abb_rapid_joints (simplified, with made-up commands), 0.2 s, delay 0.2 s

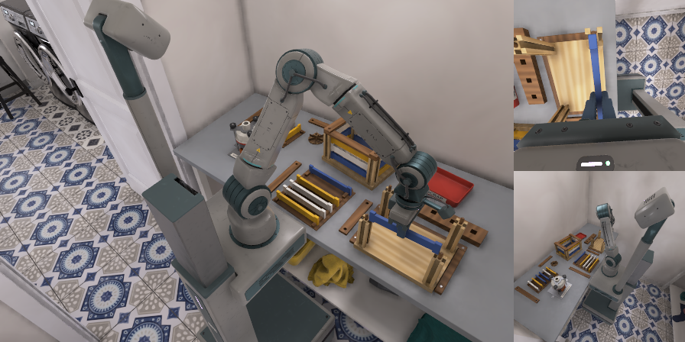R joints 11 27 -61 116 29 52 1, 269 -382 173, -1 -4 -100, -100 -4 1, 9. Torso joints 543. Base. Camera -329 -557 975, 45 57 -69, 70 -71 -13
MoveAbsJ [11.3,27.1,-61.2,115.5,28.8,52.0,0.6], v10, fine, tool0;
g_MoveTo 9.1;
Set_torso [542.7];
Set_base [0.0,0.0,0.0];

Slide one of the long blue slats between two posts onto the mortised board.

MoveAbsJ [14.4,29.5,-58.0,116.1,31.5,50.8,-1.6], v80, fine, tool0;
g_MoveTo 0.0;
